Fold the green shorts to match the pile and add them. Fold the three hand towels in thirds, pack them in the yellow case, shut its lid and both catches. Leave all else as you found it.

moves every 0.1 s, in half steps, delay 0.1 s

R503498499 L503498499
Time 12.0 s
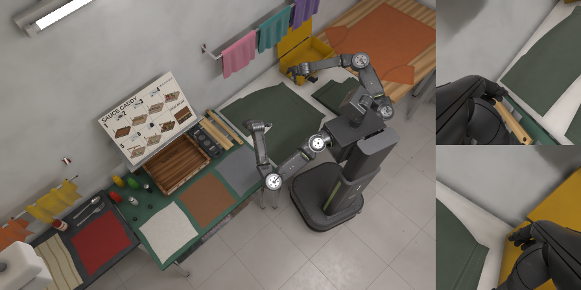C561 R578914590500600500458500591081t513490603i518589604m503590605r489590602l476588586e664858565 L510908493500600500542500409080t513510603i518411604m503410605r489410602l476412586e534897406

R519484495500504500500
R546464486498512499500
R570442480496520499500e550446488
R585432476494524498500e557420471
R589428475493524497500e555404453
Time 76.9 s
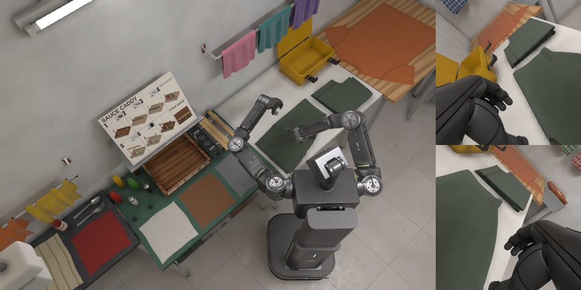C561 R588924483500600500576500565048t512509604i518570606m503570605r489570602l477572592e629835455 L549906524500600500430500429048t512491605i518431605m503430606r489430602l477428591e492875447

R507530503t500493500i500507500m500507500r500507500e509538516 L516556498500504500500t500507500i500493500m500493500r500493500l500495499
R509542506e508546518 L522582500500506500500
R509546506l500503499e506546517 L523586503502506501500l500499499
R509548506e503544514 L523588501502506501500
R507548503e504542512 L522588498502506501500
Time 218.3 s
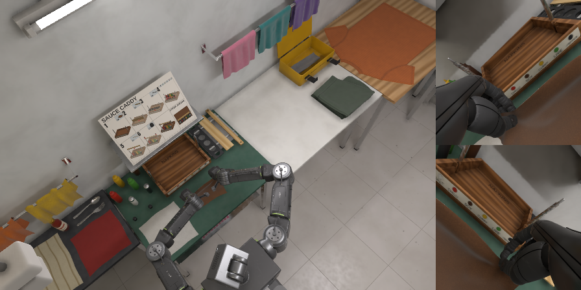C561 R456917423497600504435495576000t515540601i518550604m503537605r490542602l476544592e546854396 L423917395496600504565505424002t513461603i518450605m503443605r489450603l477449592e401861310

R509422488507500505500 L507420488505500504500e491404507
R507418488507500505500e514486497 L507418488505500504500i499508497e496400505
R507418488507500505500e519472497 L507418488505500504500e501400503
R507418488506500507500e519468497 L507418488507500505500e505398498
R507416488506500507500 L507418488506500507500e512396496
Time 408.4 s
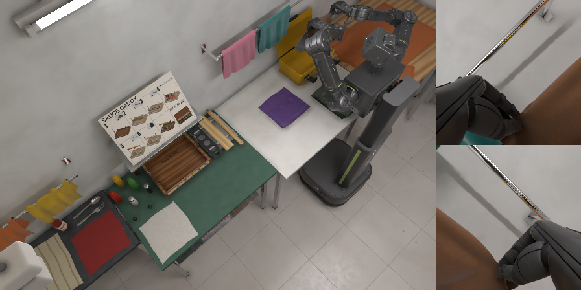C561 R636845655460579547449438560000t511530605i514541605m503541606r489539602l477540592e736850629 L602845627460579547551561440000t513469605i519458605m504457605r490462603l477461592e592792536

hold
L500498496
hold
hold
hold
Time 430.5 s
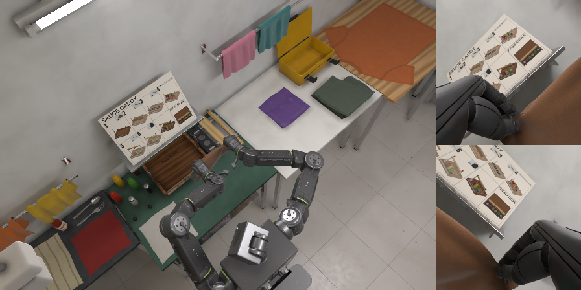C561 R474865447464584542446445563000t511530605i514541605m503541606r489539602l477540592e577857411 L441864419464584542554555436000t513469605i519458605m504457605r490462603l477461592e431809328

R479578531495500496500 L477580530495500496500e474588533
R486580518495500496500 L484580517495500496500e483576528
R493578508497500497500 L491580507495500496500e485572522
R494576500497500497500 L494578500497500497500e483572517
R492568482497500497500 L491570484497500497500
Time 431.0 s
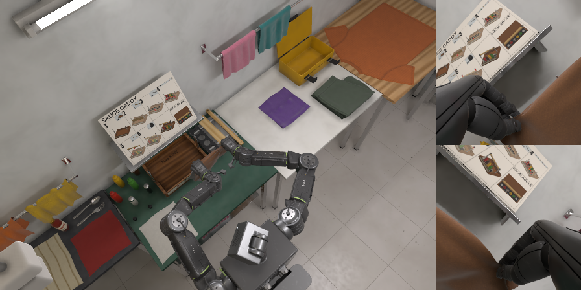C561 R471882452467586539444449565000t511530605i514541605m503541606r489539602l477540592e574862411 L438881423467586538556551434000t513469605i519458605m504457605r490462603l477461592e427825333

R490558466497500497500 L490560466
R487550452 L487552452499500497500
R486548447496500499500 L487548445499500497500
R487546445 L485546445497500497500
R486546447497500497500 L486546447
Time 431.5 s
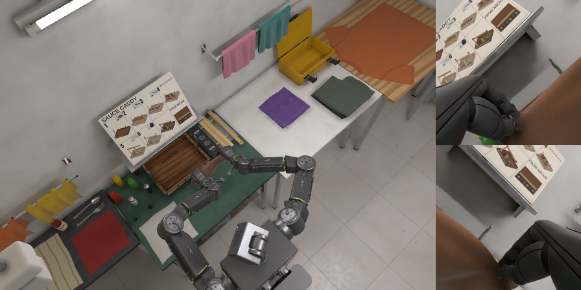C561 R469892445468587537443451566000t511530605i514541605m503541606r489539602l477540592e573867410 L436892416468587537557549434000t513469605i519458605m504457605r490462603l477461592e422830331

R485548447 L485548447e476516484
R485548447 L485548447496500499500
R485546447498500499500e480528496 L485546447
R486546447496500499500e480524496 L486546447497500497500
R486546447497500497500 L486548447
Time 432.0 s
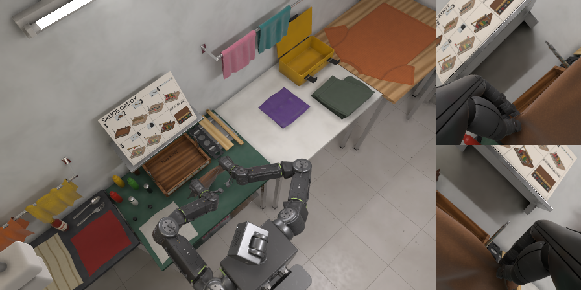C561 R466903433469588535443453567000t511530605i514541605m503541606r489539602l477540592e569874409 L433903405470588536557547433000t513469605i519458605m504457605r490462603l477461592e415834327

R487548445 L486548447497500497500
R487548445499500497500 L485548447
R486546447498500499500 L485548447496498499500e481522484
R486546447497500497500 L487546445e483522484
R488546448 L488546448496500499500e484522485
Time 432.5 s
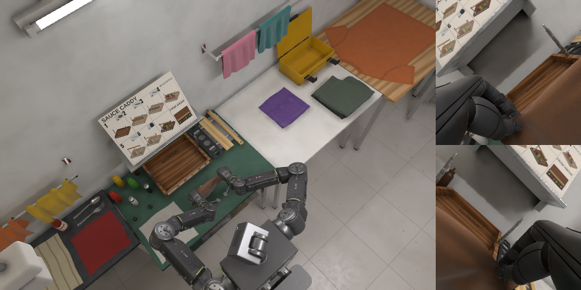C561 R463914423471589534442455568000t511530605i514541605m503541606r489539602l477540592e564881407 L430913394471589534558545432000t513469605i519458605m504457605r490462603l477461592e411839323

R493546452495500496500 L495546453495500496500e487524489
R502546458493500495500 L501546460493500495500
R506544464491500494500 L506544464492500493500
R511542466492500493500 L510544465492500493500
R511542466492500493500 L510542465492500493500
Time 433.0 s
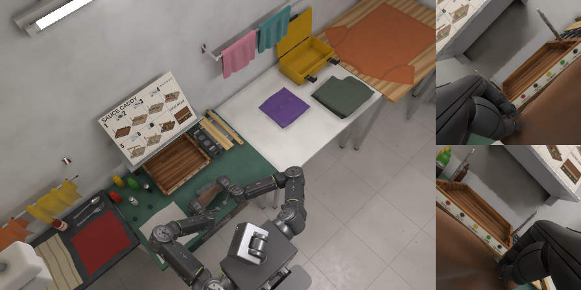C561 R463922415474592530441460570000t511530605i514541605m503541606r489539602l477540592e562885405 L430922386474591531559540430000t513469605i519458605m504457605r490462603l477461592e409844321

R511542466492500493500 L511542466492500493500e498522499
R510544465492500493500 L511542466491500494500
R511542468492500493500e496512494 L511542466491500494500
R514538469492500493500 L513538468491500494500
R516532472493500495500 L514532471492500493500
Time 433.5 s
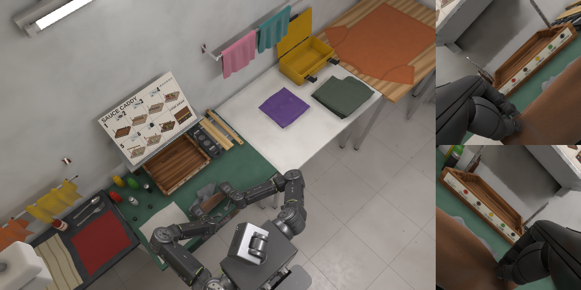C561 R466932407479595525439468572000t511530605i514541605m503541606r489539602l477540592e562889403 L433932379478594525561533428000t513469605i519458605m504457605r490462603l477461592e408849321

R517528474493500495500 L517528472494500493500
R517526474493500495500 L517526474494500493500
R518526475494500493500 L518524475493500495500
R518526475494500493500 L517526474493500495500e505514504
R518524475494500493500 L518524475493500495500
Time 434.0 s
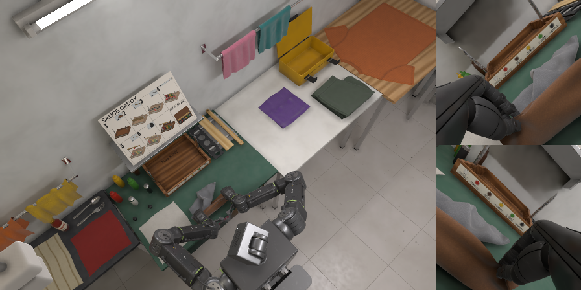C561 R469938402483596520438473573000t511530605i514541605m503541606r489539602l477540592e563891401 L436938374483596520563527427000t513469605i519458605m504457605r490462603l477461592e408854320

R517524474493500495500 L517526474493500495500
R517524474493500495500 L518524475494500493500
R516524476493500495500 L517524474494500493500
R512516481 L512516481
hold
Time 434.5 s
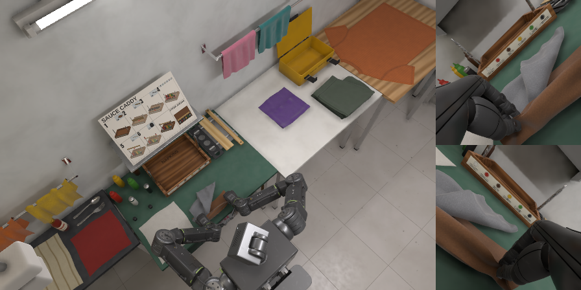C561 R473943398486598516437478574000t511530605i514541605m503541606r489539602l477540592e564893400 L440943370486598516564521426000t513469605i519458605m504457605r490462603l477461592e409856320

hold
R501500498
hold
hold
hold
hold
R500498500 L500500500
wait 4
